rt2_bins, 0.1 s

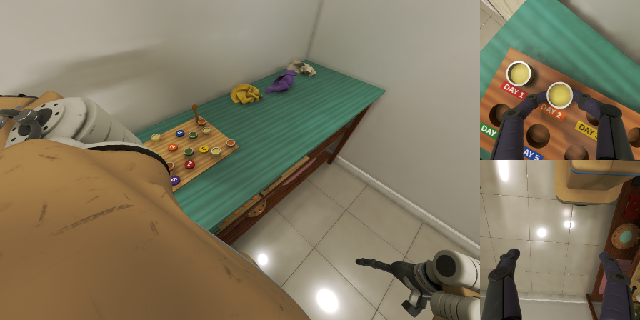R 407 -199 -23, 0 0 -100, 0 100 0, 126, tips 0 -74 146, 0 74 147. L -311 764 48, -23 27 -93, 76 65 0, 34, tips 0 26 146, 0 -25 146. Base. Head 48 51. Camera 66 60 597, 42 47 -78, 74 -67 0

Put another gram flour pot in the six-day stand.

0 128 128 128 128 128 128 0 128 128 128 128 128 128 128 128 129 128 128 126 186 128 131 128 128 124 128 128 128 128 128 128
